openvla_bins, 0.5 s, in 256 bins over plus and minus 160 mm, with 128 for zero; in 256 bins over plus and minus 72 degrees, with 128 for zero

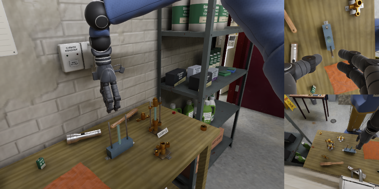R -135 47 726, 8 93 35, 49 27 -83, 33, tips 0 -32 177, 15 23 178, -15 23 178. Base. Camera 1415, -3 -92 -39

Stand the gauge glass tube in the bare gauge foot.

143 140 146 126 107 118 23 128 137 125 128 122 126 128 122 126 128 128 128
